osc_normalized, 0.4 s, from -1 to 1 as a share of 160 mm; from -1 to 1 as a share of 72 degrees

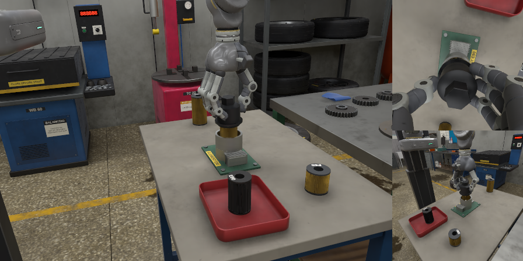R 614 86 156, 0 0 -100, -97 -26 0, 58, tips 0 -43 176, 30 28 177, 0 39 179, -30 28 177. Camera 438 -731 429, 10 92 -38, 99 -12 -5

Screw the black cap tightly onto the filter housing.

[0.004, -0.002, -0.163, 0.000, 0.001, 0.018, 0.43, 0.000, -0.020, 0.001, 0.000, 0.011, 0.001, 0.000, 0.007, 0.000, 0.000, 0.010, 0.000]
